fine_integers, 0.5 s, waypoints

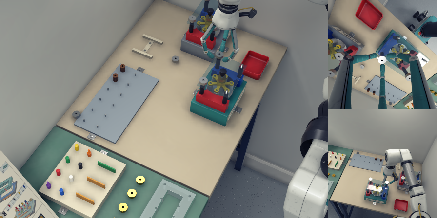R 480 -360 145, 0 0 -100, -19 98 0, 34, tips 0 -24 199, 20 12 199, -20 13 199. Base. Camera 48 793 1439, 29 -53 -80, -85 -52 4
47998,-35989,14545,2973,-31257,-36,3433,0,-2354,19881,1975,1195,19906,-2047,1265,19889,0,0,0

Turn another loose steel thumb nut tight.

48004,-35998,14606,20937,-23469,-18,3650,0,-2445,19980,2119,1206,19905,-2175,1273,19990,-2,10,0
